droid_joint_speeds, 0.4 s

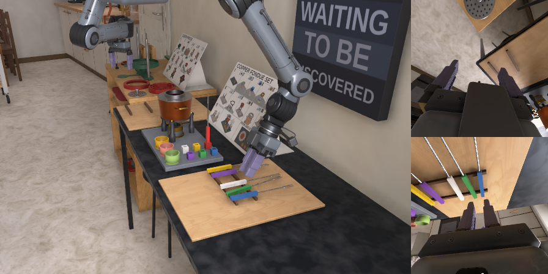R joints -15 77 -38 73 -64 0 -93, 56 -620 103, -47 9 -88, -19 -98 0, 22. L joints -35 -11 32 130 64 -102 -66, 100 430 196, 0 0 -100, 50 -87 0, 94. Torso joints 583. Base. Camera -572 -1331 633, 51 76 -41, 83 -56 1

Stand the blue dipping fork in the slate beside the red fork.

[0.41, -0.34, -0.14, -0.64, -0.25, -0.15, -0.39, 0.77, 0.00, -0.01, 0.00, 0.00, 0.00, 0.01, 0.00, 0.00, 0.000, 0.000, 0.000, 0.000]
